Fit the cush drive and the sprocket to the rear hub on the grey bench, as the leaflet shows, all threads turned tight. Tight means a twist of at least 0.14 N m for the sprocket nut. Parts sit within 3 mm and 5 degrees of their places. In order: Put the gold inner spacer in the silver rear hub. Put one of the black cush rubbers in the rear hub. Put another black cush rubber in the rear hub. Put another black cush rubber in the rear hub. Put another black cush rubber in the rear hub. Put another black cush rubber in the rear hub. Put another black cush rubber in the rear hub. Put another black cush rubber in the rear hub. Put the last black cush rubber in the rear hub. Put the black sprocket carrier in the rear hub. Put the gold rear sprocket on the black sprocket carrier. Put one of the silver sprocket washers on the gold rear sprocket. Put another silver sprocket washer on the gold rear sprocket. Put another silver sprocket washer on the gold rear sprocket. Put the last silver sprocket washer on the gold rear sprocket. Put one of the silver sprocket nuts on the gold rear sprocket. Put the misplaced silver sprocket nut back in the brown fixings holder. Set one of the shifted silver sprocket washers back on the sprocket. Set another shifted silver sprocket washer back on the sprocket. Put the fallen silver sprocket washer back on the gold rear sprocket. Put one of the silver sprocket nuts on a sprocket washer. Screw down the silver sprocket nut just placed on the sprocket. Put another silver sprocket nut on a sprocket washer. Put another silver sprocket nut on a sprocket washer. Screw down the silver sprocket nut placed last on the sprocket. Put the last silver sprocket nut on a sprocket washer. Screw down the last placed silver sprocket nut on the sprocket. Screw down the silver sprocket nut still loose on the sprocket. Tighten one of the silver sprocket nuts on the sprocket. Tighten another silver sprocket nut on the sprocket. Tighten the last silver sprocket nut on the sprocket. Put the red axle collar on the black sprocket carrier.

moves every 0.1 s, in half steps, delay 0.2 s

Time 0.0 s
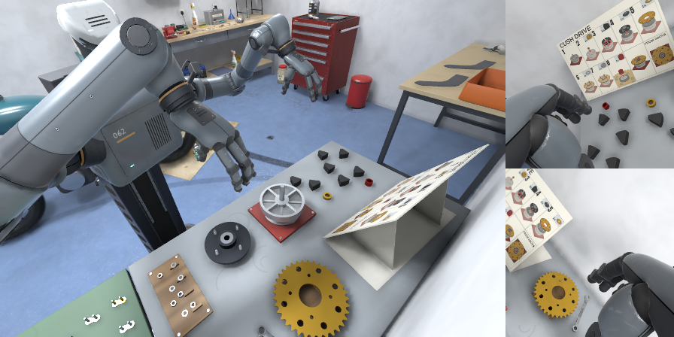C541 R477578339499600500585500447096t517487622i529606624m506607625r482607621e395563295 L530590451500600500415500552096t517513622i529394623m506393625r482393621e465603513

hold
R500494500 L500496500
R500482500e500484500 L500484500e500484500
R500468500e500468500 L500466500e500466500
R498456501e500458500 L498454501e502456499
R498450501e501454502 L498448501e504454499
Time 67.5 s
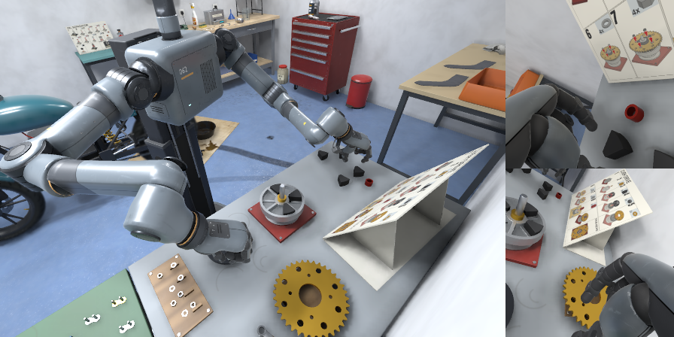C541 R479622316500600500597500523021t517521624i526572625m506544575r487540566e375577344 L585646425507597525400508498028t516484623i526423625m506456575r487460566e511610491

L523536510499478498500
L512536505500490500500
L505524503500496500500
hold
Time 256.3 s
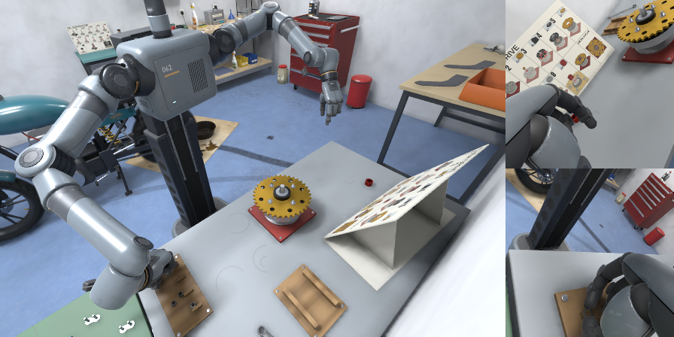C541 R421668325500600500514500599001t517533608i525558609m506544575r487540567e363588357 L563622464500600500480500598036t517490624i527418625m506456575r487460567e509547556

Ri500497497m500500497r500500497
Rt501504499i500496499
Rt500504499m500500497r500500497
Rm500500497r500500497
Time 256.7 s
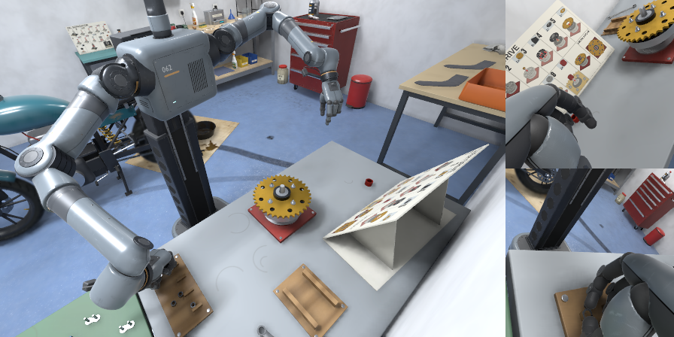C541 R421668325500600500514500599001t518533607i525557608m506544573r487540565e363588357 L563622464500600500480500598036t517490624i527418625m506456575r487460567e509547556

Ri500496498m500500497
Rm500500497r500500497
hold
R502490501500502500500m500500497r500501498
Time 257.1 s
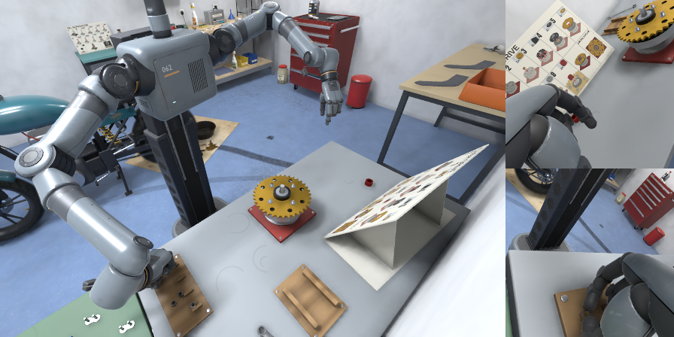C541 R421667325500600500514500599001t517533607i525556609m506544569r487540561e363588357 L563622464500600500480500598036t517490624i527418625m506456575r487460567e509547556

R509470504500504500500
R530458513500512500500e494478493
R556458524500522500500m500500499r500501499
R577462533500530500500
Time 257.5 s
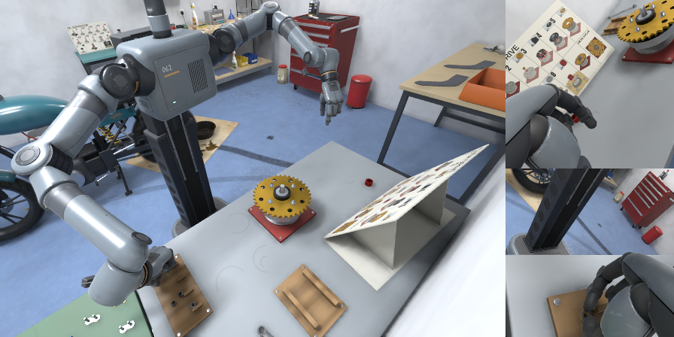C541 R422663325500600500516500599001t517533607i525556609m506544566r487541559e362587357 L563622464500600500480500598036t517490624i527418625m506456575r487460567e509547556

R586466537500534500500
R586468537500536500500
R584470538499536498500
R587470539501536498500
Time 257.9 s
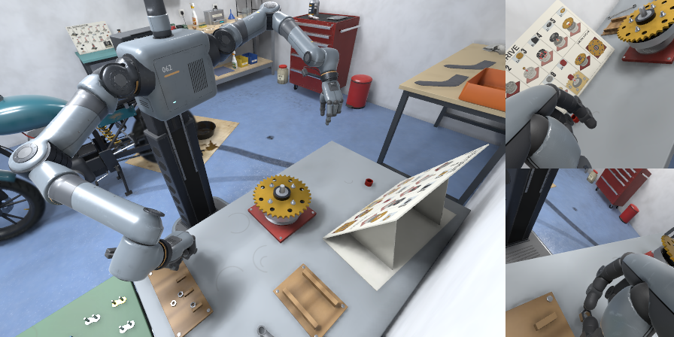C541 R439655333499600500538501592001t517533607i525556609m506544565r487542558e363585356 L563622464500600500480500598036t517490624i527418625m506456575r487460567e509547556

R587470539501536498500
R588468537500536500500
R589470539500536500500e527502493
R587470539499536498500
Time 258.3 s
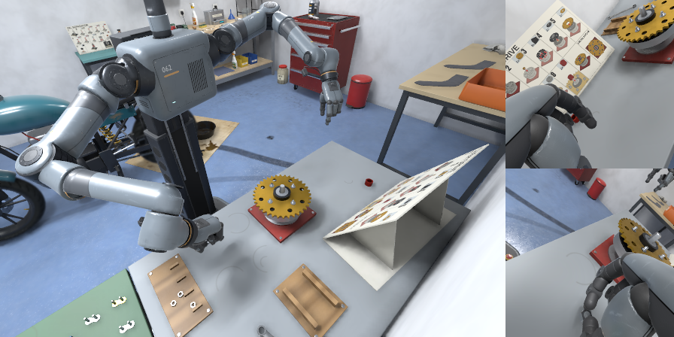C541 R458649341500600500562500578001t517533607i525556609m506544565r487542558e366587355 L563622464500600500480500598036t517490624i527418625m506456575r487460567e509547556

R584470538499536498500
R584472538499536498500
R589472539499536498500
R586476537500534500500
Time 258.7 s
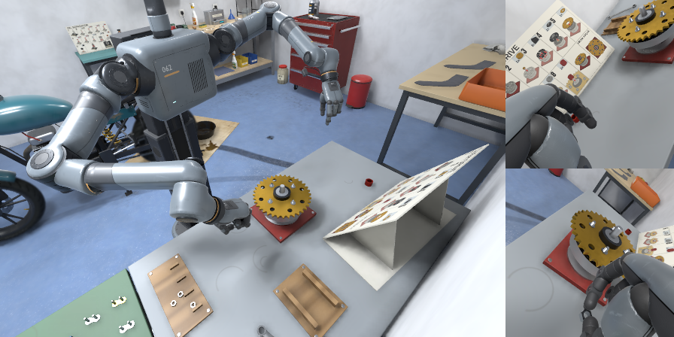C541 R478642349499600500581501559001t517533607i525556609m506544565r487542558e373588354 L563622464500600500480500598036t517490624i527418625m506456575r487460567e509546556

R589478539500536500500
R589482539499536498500
R589486539499536498500
R586490537499536498500
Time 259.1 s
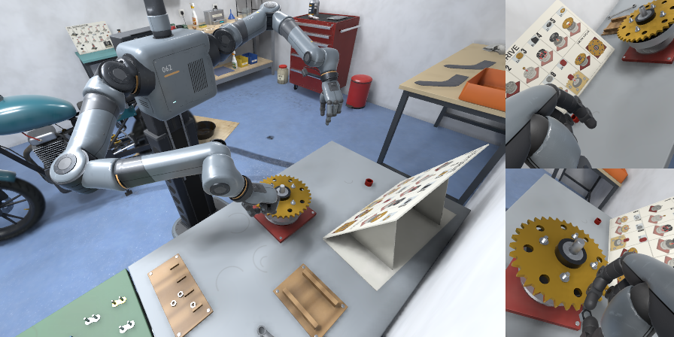C541 R497637358499600500594501535001t517533607i525556609m506544565r487542558e385591354 L563622464500600500480500598036t517490624i527418625m506456575r487460567e509546556

R584494536500534500500
R563504529500526500500
R540520516498516499500
R516522506498508499500
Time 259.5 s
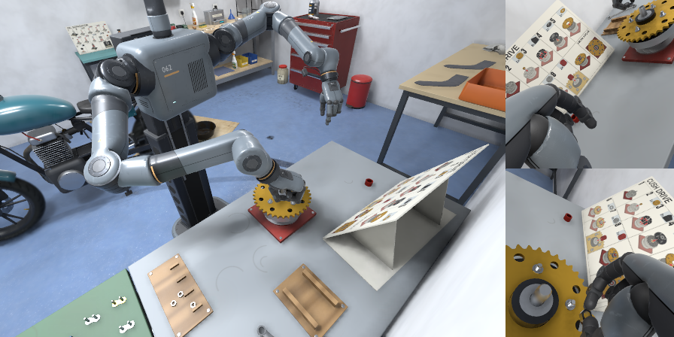C541 R516635366499600501599500511001t517533607i525556609m506544565r487542558e401595357 L563622464500600500480500598036t517490624i527418625m506456575r487460567e509546556

R502512501
hold
hold
hold
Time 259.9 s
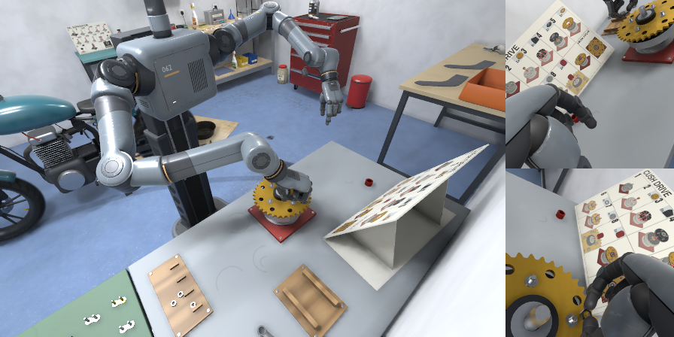C541 R519638368500600500600500505001t517533607i525556609m506544565r487542558e406598359 L563622464500600500480500598036t517490624i527418625m506456575r487460567e509546556

R500502500502500501500
R501506502505500503500
R499508504505500503500
R499510504505500505500
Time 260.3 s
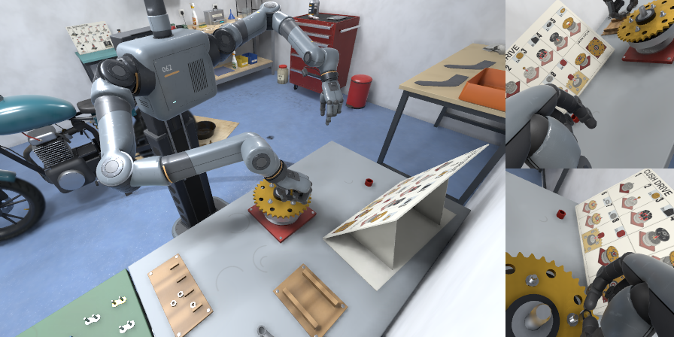C541 R519639368499600501600501505001t517533607i525556609m506544565r487542558e406598359 L563622464500600500480500598036t517490624i527418625m506456575r487460567e509546556

R499510504
R501508502502502501500
R500508500
R500508500
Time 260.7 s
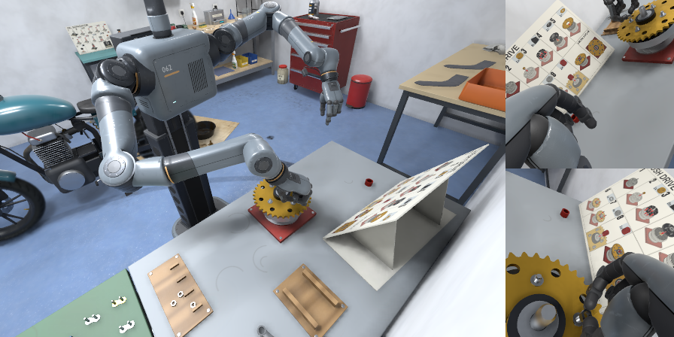C541 R519641369497600504600503505001t517533607i525556609m506544565r487542558e407598360 L563622464500600500480500598036t517490624i527418625m506456575r487460567e509546556

R500508500
R500508500
hold
R500504500
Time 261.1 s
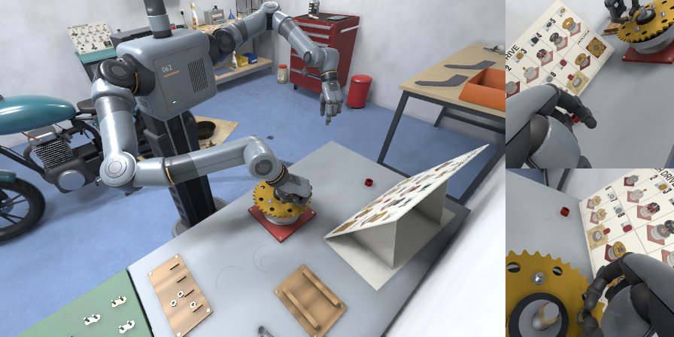C541 R519642369497600505600503505001t517533607i525556609m506544565r487542558e407599360 L563622464500600500480500598036t517490624i527418625m506456575r487460567e509546556

R498504501
hold
hold
hold
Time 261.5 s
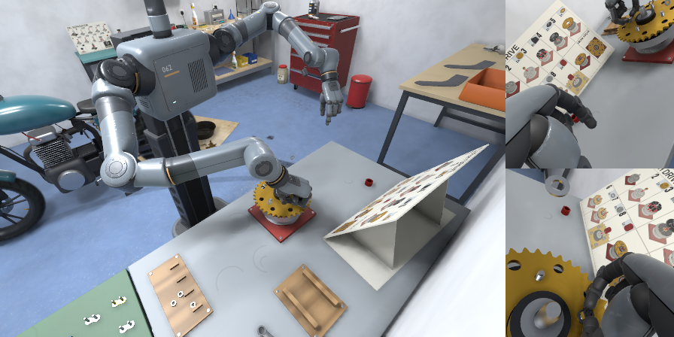C541 R519643369496600505600503505001t517533607i525557610m506544565r487542558e407599361 L563622464500600500480500598036t517490624i527418625m506456575r487460567e509547556

hold
hold
hold
hold
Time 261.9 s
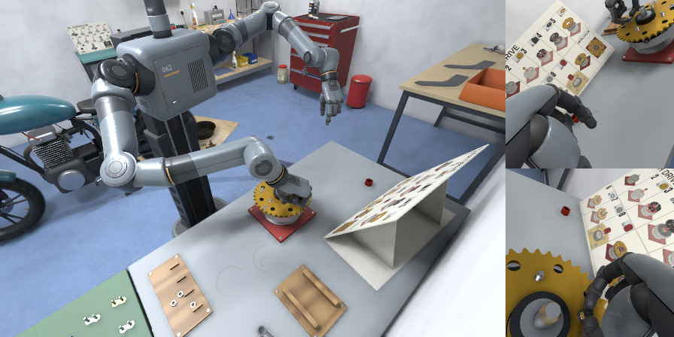C541 R519643369496600505600503505001t517533607i525557610m506544565r487542558e407599360 L563622464500600500480500598036t517490624i527418625m506456575r487460567e509546556

hold
hold
Ri500495498
hold
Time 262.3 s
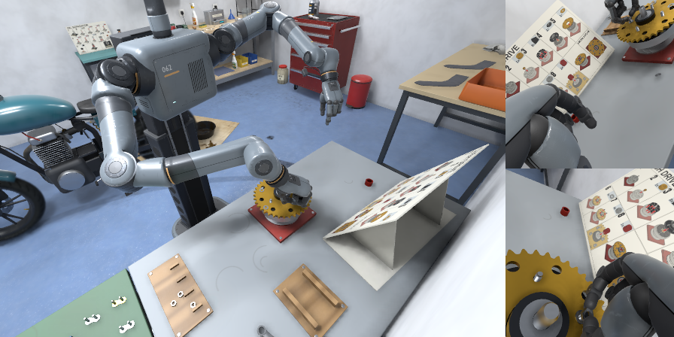C541 R519642369497600505600503505000t517533607i525555608m506544565r487542558e407599360 L563622464500600500480500598036t517490624i527418625m506456575r487460567e509546556

Rt501504499i500496498
hold
R498500501
R499502502
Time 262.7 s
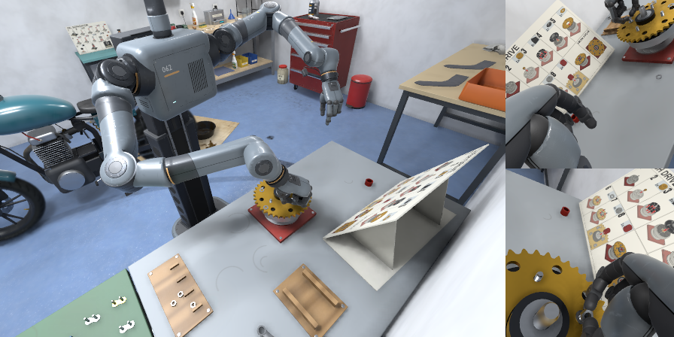C541 R519642369497600505600503505000t516533608i525554608m506544565r487542558e407599360 L563622464500600500480500598036t517490624i527418625m506456575r487460567e509546556

R498504501
R498504501
R498506501
hold
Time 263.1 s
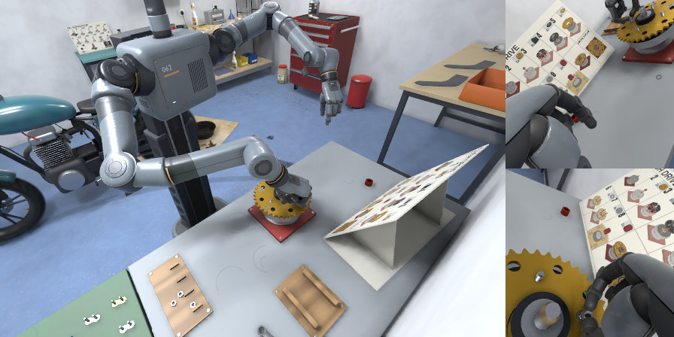C541 R519643369497600505600503505000t516533608i525554607m506544565r487542558e407599360 L563622464500600500480500598036t517490624i527418625m506456575r487460567e509546556

R500500500
hold
R500500500
Rt502505497i500499500
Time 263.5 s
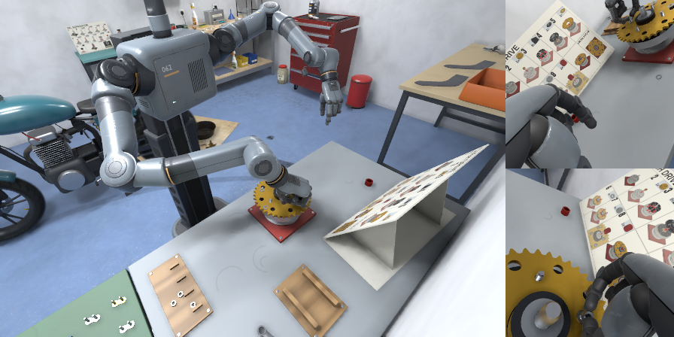C541 R519643369497600505600503505000t516533608i525554607m506544565r487542558e407599360 L563622464500600500480500598036t517490624i527418625m506456575r487460567e509546556

hold
hold
Rt501504498
Rt500501499i500499500
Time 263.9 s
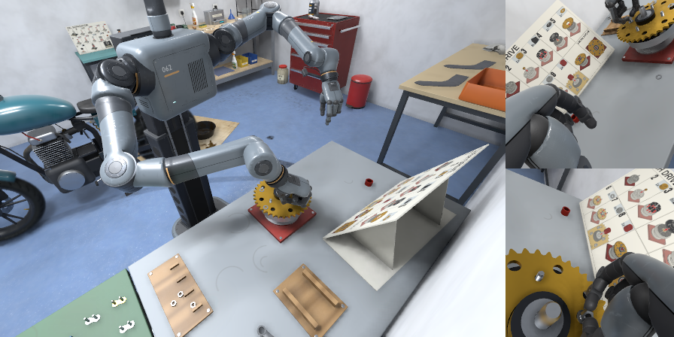C541 R519643369497600505600503505000t516533608i525554607m506544565r487542558e407599360 L563622464500600500480500598036t517490624i527418625m506456575r487460567e509547556

Rt500499500i500500499
R498500501t500498500i500501500
Rt500498500i500503500
R500500500t500497500
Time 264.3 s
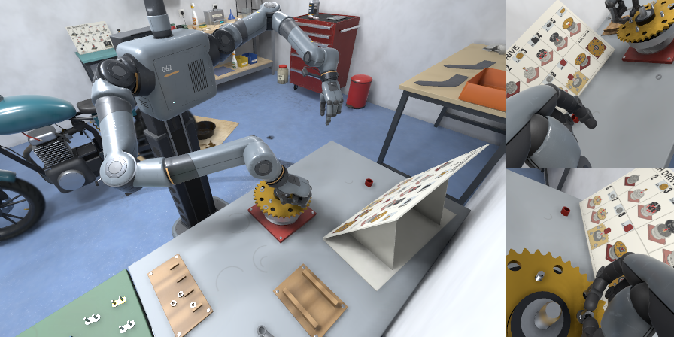C541 R519643369497600505600503505001t516532608i525554607m506544565r487542558e407599360 L563622464500600500480500598036t517490624i527418625m506456575r487460567e509546556

Rt500496500i500505500
Rt500497500
Rt501499500i501505501m500499504r500499504
Rt501501500m500500506r500499505
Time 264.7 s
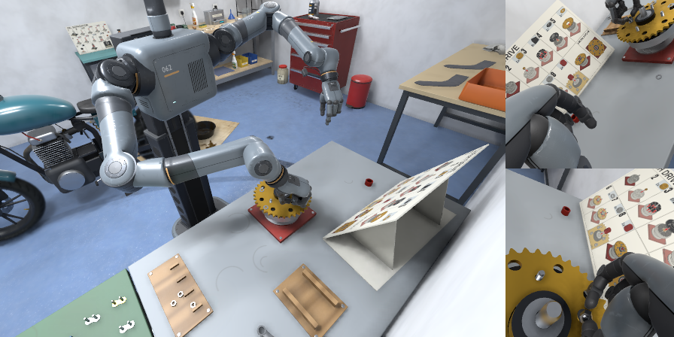C541 R519643369497600505600503505006t516529608i525558607m506544565r487542558e407599360 L563622464500600500480500598036t517490624i527418625m506456575r487460567e509546556

Ri500502502m500499507r500498506
Ri500501501m500500506r500499505
hold
hold
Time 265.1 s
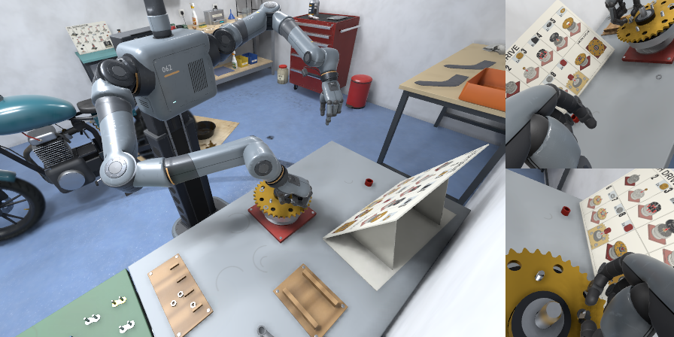C541 R519643369497600505600503505007t517529608i525562609m506543572r487540564e407599360 L563622464500600500480500598036t517490624i527418625m506456575r487460567e509546556

Rt500501500r500500501
hold
R498496501
R498490501
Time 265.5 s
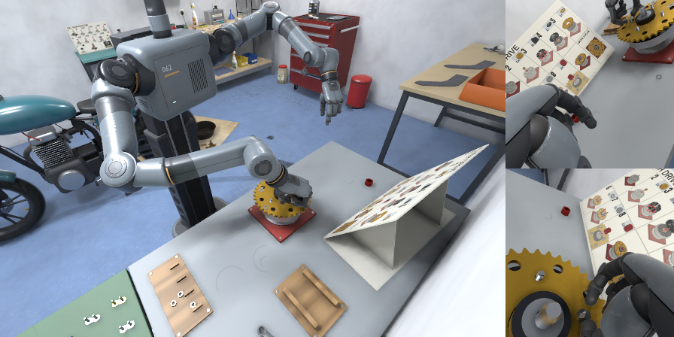C541 R519643369497600505600503505007t517530608i525562609m506543574r487540567e407599360 L563622464500600500480500598036t517490624i527418625m506456575r487460567e509546556

R498486499500498500500
R499482498500494500500
R500482500500488500500
R501488502499476498500
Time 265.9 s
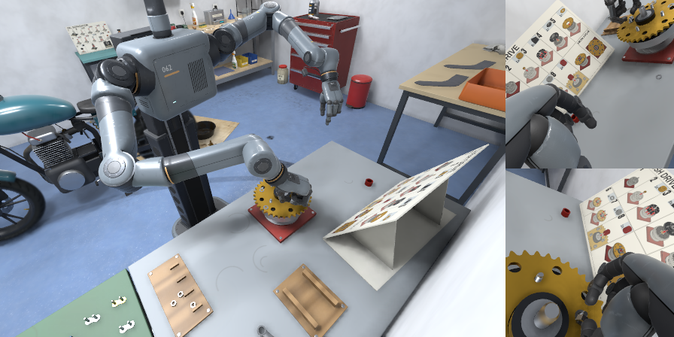C541 R519640369496600505600503507006t517530608i525562609m506543574r487540567e407598360 L563622464500600500480500598036t517490624i527418625m506456575r487460567e509546556

R499494502499468498500
R498498501499466498500
R498498501499464498500
R499498502499462498500
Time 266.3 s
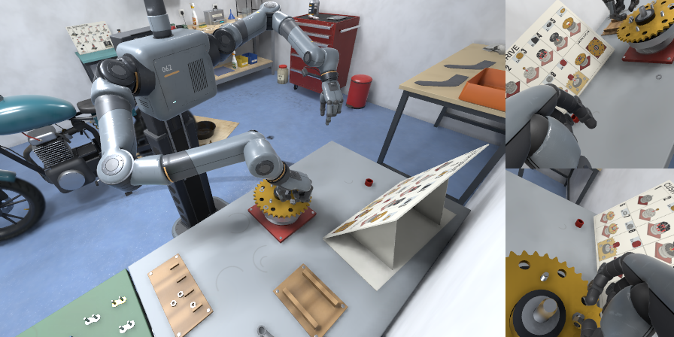C541 R519638369497600503596502528006t517530608i525562609m506543574r487540567e408595359 L563622464500600500480500598036t517490624i527418625m506456575r487460567e509546556

R499500504499462498500
R501498502499462498500
R500498500500462500500
R501500502500462500500
